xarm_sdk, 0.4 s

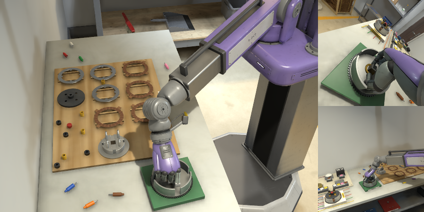R 622 328 883, 0 0 -100, 17 99 1, 9, tips 18 26 104, 17 68 106, 7 33 73, -8 29 66, -17 31 58. Base. Camera 977 974 1847, -32 -67 -67, -90 43 0
arm.set_servo_cartesian([622.3, 328.0, 883.0, 179.7, 0.2, 170.4])
arm.set_gripper_position(87)
arm.move_thumb(17.7, 26.0, 104.3)
arm.move_index(17.3, 68.4, 105.8)
arm.move_middle(6.9, 32.7, 72.6)
arm.move_ring(-7.7, 28.9, 66.0)
arm.move_little(-16.7, 30.9, 58.3)
base.move(0.0, 0.0, 0.0)

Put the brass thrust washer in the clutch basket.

arm.set_servo_cartesian([622.0, 327.1, 882.9, 179.8, 0.2, 170.4])
arm.set_gripper_position(98)
arm.move_thumb(17.7, 25.1, 104.2)
arm.move_index(17.3, 69.4, 105.9)
arm.move_ring(-8.1, 28.9, 65.5)
arm.move_little(-17.7, 30.9, 58.3)
base.move(-0.1, 0.1, 0.0)
